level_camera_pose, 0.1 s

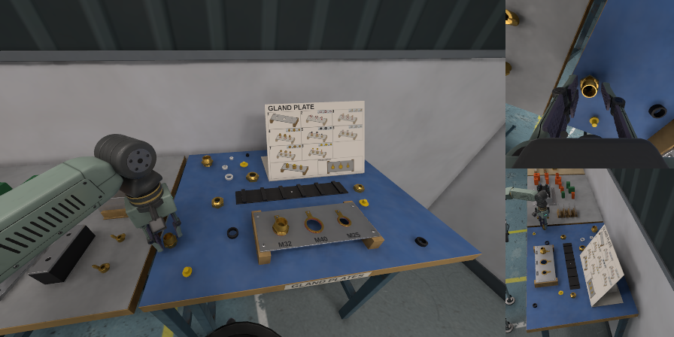R -223 401 256, 0 100 0, 81 0 58, 39. Base. Camera 1324, 0 58 81, 100 0 0
R444600314500600500581500558039 B500500500

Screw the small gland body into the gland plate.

R444600314500600501581500558017
